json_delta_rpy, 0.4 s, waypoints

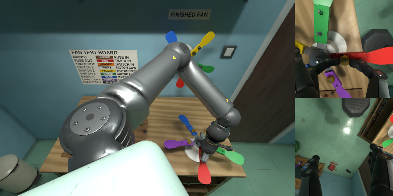R 522 -271 453, 0 0 -100, 0 100 0, 126, tips 0 -75 145, 23 74 147, 0 74 147, -23 74 147. L 487 223 116, 6 5 -100, -75 -65 -8, 19, tips 0 21 129, 23 -103 128, 0 -16 130, -23 -103 128. Base. Head 64 42. Camera 92 75 788, 32 66 -67, 90 -44 0

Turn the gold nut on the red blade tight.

{"right": {"position": {"x": 0.0, "y": 0.1, "z": 0.1}, "rotation": {"roll": 0.0, "pitch": -0.1, "yaw": 0.0}}, "left": {"position": {"x": -1.4, "y": 1.4, "z": 2.4}, "rotation": {"roll": -0.2, "pitch": -0.2, "yaw": 26.5}, "grip": 0.30, "thumb": {"thumb_x": 0.0, "thumb_y": 8.9, "thumb_z": -0.1}, "index": {"index_x": 0.0, "index_y": 1.0, "index_z": 0.0}, "middle": {"middle_x": 0.0, "middle_y": -9.2, "middle_z": 0.0}, "ring": {"ring_x": 0.0, "ring_y": 0.0, "ring_z": 1.0}}}
